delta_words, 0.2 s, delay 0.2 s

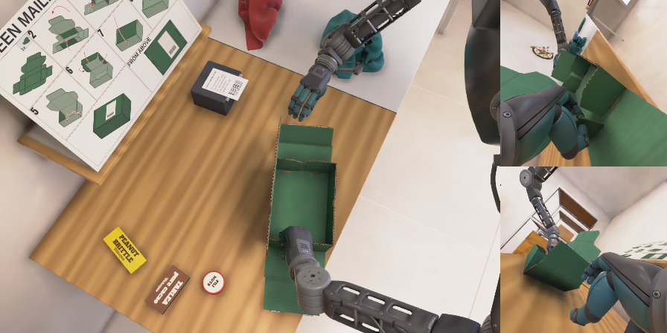R 107 1070 659, -40 69 -60, -37 -72 -59, 59, tips 15 10 124, 21 84 125, 4 84 125, -13 84 122. L 46 1102 295, -42 89 20, -19 13 -97, 0, tips 15 -36 105, 19 -49 109, 7 -46 61, -10 -43 55. Base. Camera 1138, -4 91 42, 100 4 0

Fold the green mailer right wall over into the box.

R left 10 near 42 tipnear 3 ccw 9 tipleft 2 close 1t500499500m500499500 L right 3 down 5 near 1 tipright 1t505487491i504517485m500501503r500500500 B500500500
